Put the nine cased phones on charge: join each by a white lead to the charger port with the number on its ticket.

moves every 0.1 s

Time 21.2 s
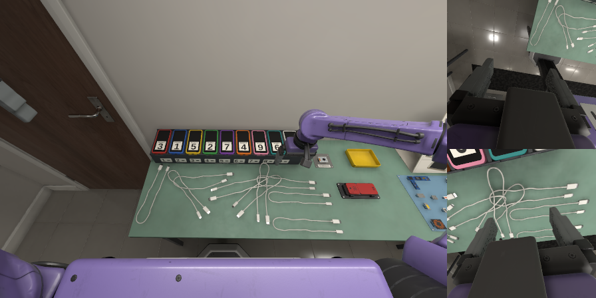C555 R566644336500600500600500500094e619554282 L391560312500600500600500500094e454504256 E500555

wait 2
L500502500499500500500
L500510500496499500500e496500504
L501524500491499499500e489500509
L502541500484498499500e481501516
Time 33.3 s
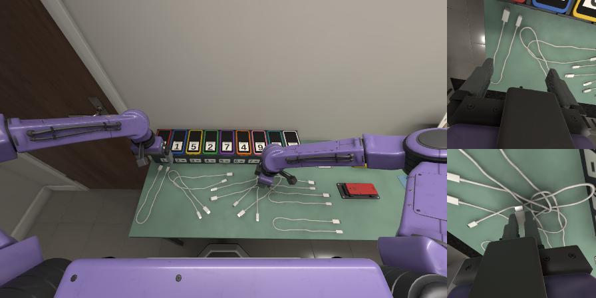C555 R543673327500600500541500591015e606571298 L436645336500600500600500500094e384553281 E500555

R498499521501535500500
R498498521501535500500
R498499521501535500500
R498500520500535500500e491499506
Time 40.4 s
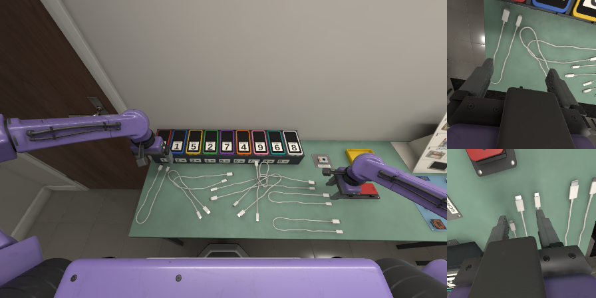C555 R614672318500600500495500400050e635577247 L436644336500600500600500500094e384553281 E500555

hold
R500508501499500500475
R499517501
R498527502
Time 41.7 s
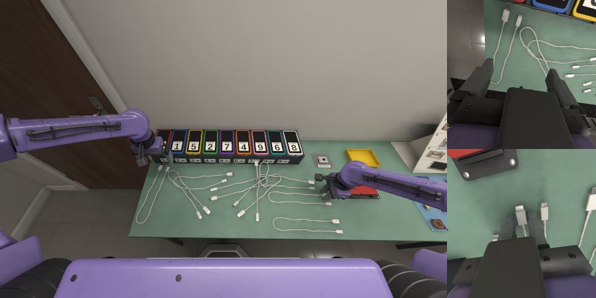C555 R614686318500600500496500400025e632571262 L436644336500600500600500500094e384553281 E500555

hold
hold
hold
R500497500
R500491500
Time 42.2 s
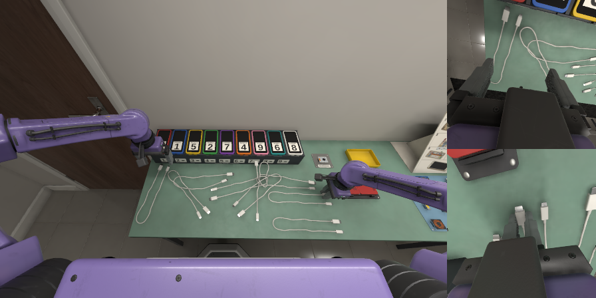C555 R614685318500600500496500400015e632571262 L436644336500600500600500500094e384552281 E500555

R500483500
R500475500
R499473499
R499475499
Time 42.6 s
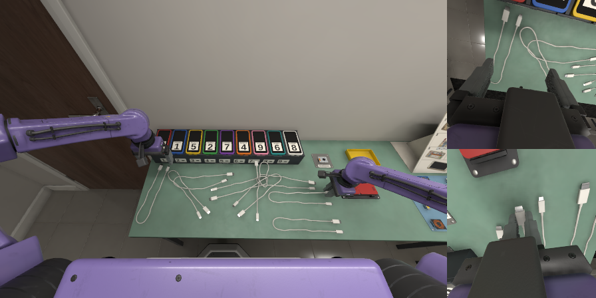C555 R614678318500600500496500400015e634572255 L436644336500600500600500500094e384553281 E500555

R499482500500500500500
R500490500
hold
hold
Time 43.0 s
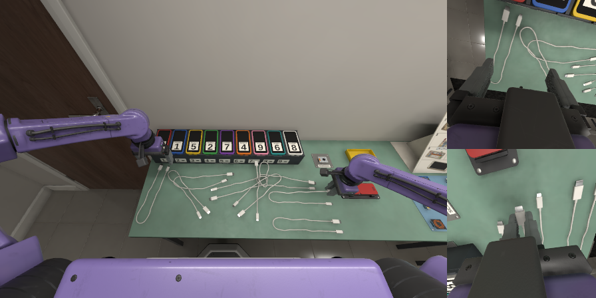C555 R614674318500600500496500400015e635574251 L436644336500600500600500500094e384552281 E500555

R500499500
hold
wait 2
R491500503500496500500
R481499506500491500500
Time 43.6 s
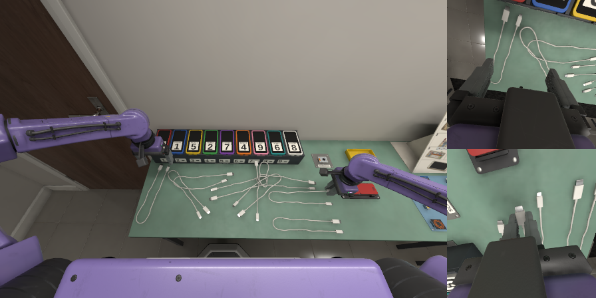C555 R613674319500600500498500400015e634574251 L436644336500600500600500500094e384553281 E500555

R466499511500483500500e494487531
R454499515500477500500
R444498517500472501500
R439498519500470501500
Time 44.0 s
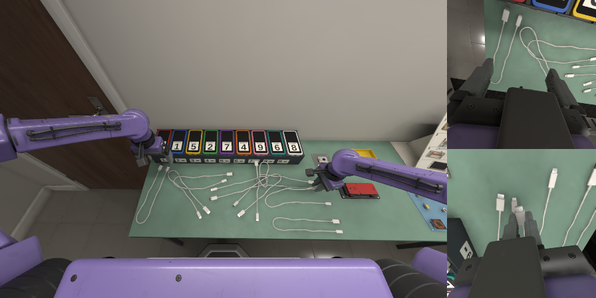C555 R599674323500600500522500403015e631569263 L436644336500600500600500500094e384552281 E500555

R437498519500469501500
R437498519500469501500e472489551
R437498519500468501500e470494548
R437498519500468501500e468498545
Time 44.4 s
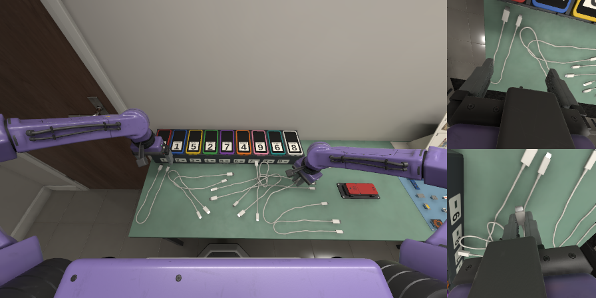C555 R579673329500600500554500416015e623564280 L436644336500600500600500500094e384553281 E500555

R437498519500468501500e464499544
R437498519500469501500e461501542
R437498520500469501500e461503538
R437498519500469501500e460506535
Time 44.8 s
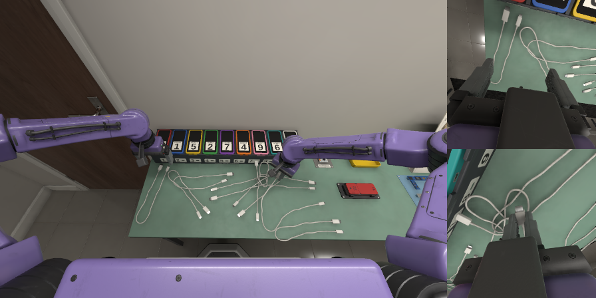C555 R559673335500600499580500440015e611564294 L436644336500600500600500500094e384552281 E500555

R437498519500468501500e457507533
R437498519500468501500e456510530
R437499519500469501500e455511527
R438501519500469500500e454515524
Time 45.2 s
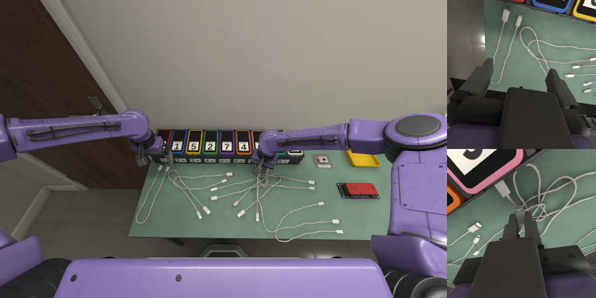C555 R539672341500600498596500471015e597567304 L436644336500600500600500500094e384552281 E500555

R443509518500472500500e454520521
R450517516500475500500e457525517 Le500500500
R465520516500483501500
R479517517500489501500
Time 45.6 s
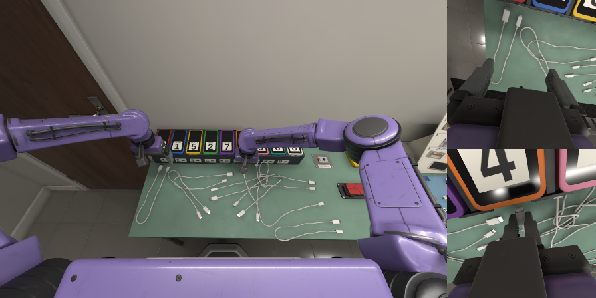C555 R524677347500600498600500497015e582574310 L436644336500600500600500500094e384552281 E500555

R492511513
R498505508
R501502503501500500500
hold
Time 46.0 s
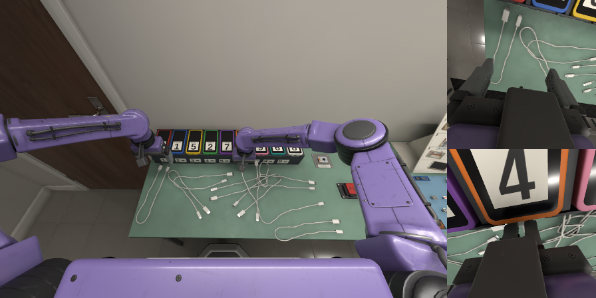C555 R522679349500600498600500499015e579577310 L436644336500600500600500500094e384552281 E500555

hold
hold
R500499502
R501499503499500500500
R501499505
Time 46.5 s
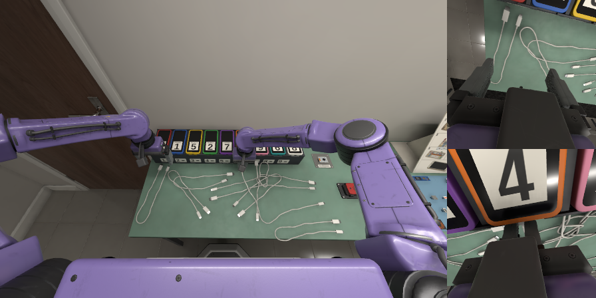C555 R522679350500600498600500499015e579577310 L436644336500600500600500500094e384552281 E500555

R501499507
R500499508
R500499510
R500500512
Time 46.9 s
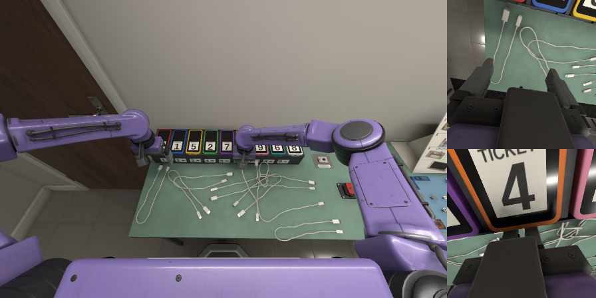C555 R522679352500600497600500499015e578578311 L436644336500600500600500500094e384552281 E500555

R501500514
R501500513
R501500512
hold
